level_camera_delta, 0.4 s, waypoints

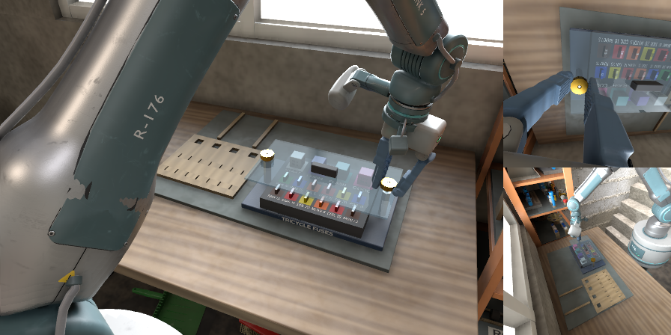R 220 461 561, -8 99 7, -77 -11 62, 25. Base. Camera 559, -2 60 80, 100 4 0

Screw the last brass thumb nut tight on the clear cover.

R509500504501601501475 B500500500
